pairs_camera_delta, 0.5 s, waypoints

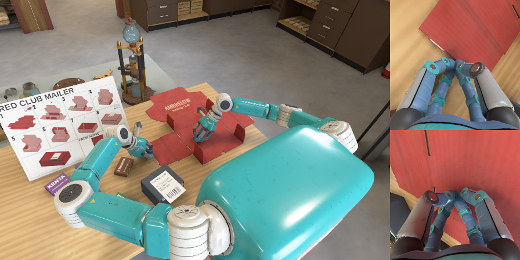R 8 42 1147, -55 76 35, 83 53 16, 0, tips 0 -7 123, 6 0 121, 0 6 122, -8 0 124. L -196 100 1057, 40 38 83, 73 -68 -4, 0, tips 0 6 124, 8 0 123, 0 -6 124, -8 0 124. Base. Camera 861, 8 -70 -71

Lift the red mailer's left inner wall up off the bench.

R: position x=+1 y=+9 z=+7 rotation rx=-0.2 ry=+0.5 rz=-0.7 thumb thumb_x=+0 thumb_y=+3 thumb_z=-1 index index_x=-1 index_y=+0 index_z=-1 middle middle_x=+0 middle_y=-2 middle_z=-1 ring ring_x=+6 ring_y=+0 ring_z=-3 | L: position x=+0 y=+10 z=+13 rotation rx=-0.1 ry=+0.0 rz=+0.0 thumb thumb_x=+0 thumb_y=-5 thumb_z=-3 index index_x=-6 index_y=+0 index_z=-3 middle middle_x=+0 middle_y=+7 middle_z=-5 ring ring_x=+7 ring_y=+0 ring_z=-4 | base forward=+0 left=+0 turn_left=+0.0
